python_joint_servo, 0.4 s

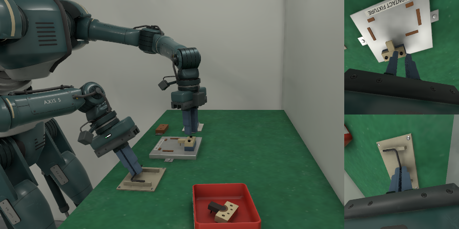R joints 29 53 -61 124 23 -76 -24, 413 -211 22, 50 -1 -87, -87 0 -50, 3. L joints 78 7 -94 66 -100 80 -151, 523 3 65, 2 1 -100, 51 86 2, 18. Torso joints 415. Base. Camera 654 -930 336, -19 95 -23, 98 19 -4
right.servo_j([0.507, 0.930, -1.064, 2.169, 0.395, -1.328, -0.418])
right.gripper.move(0.003)
left.servo_j([1.368, 0.121, -1.643, 1.150, -1.742, 1.401, -2.628])
left.gripper.move(0.018)
torso.move(0.415)
base.move(0.000, 0.000, 0.000)

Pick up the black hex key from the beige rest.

right.servo_j([0.516, 0.938, -1.051, 2.186, 0.420, -1.334, -0.420])
right.gripper.move(0.000)
left.servo_j([1.387, 0.136, -1.634, 1.176, -1.731, 1.420, -2.611])
